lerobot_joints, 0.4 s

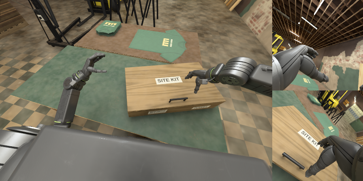R joints 111 74 -116 131 65 -58 50, 446 -243 283, -6 -1 -100, 97 25 -7, 81, tips 12 -11 103, 18 88 104, 3 90 105, -10 90 102, -23 88 86. L joints -5 28 13 110 134 -44 -31, 466 230 351, 25 -97 0, -74 -19 -64, 70, tips 13 2 105, 18 -81 105, 3 -80 106, -11 -81 102, -23 -82 89. Torso joints 802. Base. Head 8 58. Camera 121 9 678, 52 7 -85, 14 -99 0
{"right_j1.pos": 110.7, "right_j2.pos": 73.9, "right_j3.pos": -116.4, "right_j4.pos": 130.8, "right_j5.pos": 65.0, "right_j6.pos": -57.6, "right_j7.pos": 50.1, "right_grip.pos": 100, "right_thumb_x.pos": 12.1, "right_thumb_y.pos": -10.6, "right_thumb_z.pos": 103.1, "right_index_x.pos": 17.5, "right_index_y.pos": 88.4, "right_index_z.pos": 104.5, "right_middle_x.pos": 3.1, "right_middle_y.pos": 89.7, "right_middle_z.pos": 105.3, "right_ring_x.pos": -10.3, "right_ring_y.pos": 89.8, "right_ring_z.pos": 102.1, "right_little_x.pos": -23.5, "right_little_y.pos": 88.0, "right_little_z.pos": 85.6, "left_j1.pos": -5.5, "left_j2.pos": 27.8, "left_j3.pos": 13.4, "left_j4.pos": 110.1, "left_j5.pos": 134.2, "left_j6.pos": -44.4, "left_j7.pos": -30.7, "left_grip.pos": 87, "left_thumb_x.pos": 12.9, "left_thumb_y.pos": 2.4, "left_thumb_z.pos": 104.7, "left_index_x.pos": 17.7, "left_index_y.pos": -80.6, "left_index_z.pos": 105.5, "left_middle_x.pos": 3.5, "left_middle_y.pos": -80.5, "left_middle_z.pos": 105.7, "left_ring_x.pos": -10.8, "left_ring_y.pos": -81.2, "left_ring_z.pos": 102.3, "left_little_x.pos": -23.1, "left_little_y.pos": -81.6, "left_little_z.pos": 89.1, "t1.pos": 802.2, "forward.pos": 0.0, "left.pos": 0.0, "turn_left.pos": 0.0, "pan.pos": 7.9, "tilt.pos": 57.9}

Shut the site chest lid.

{"done": true}
